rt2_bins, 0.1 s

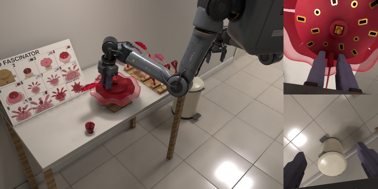R 509 -126 822, 0 0 -100, 0 100 0, 94. L 192 644 941, -7 13 -99, -85 -52 -1, 22. Base. Camera -804 737 1703, 75 -21 -63, -23 -97 5

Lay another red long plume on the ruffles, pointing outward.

0 128 128 128 128 128 128 0 128 128 131 128 128 128 194 128 128 128
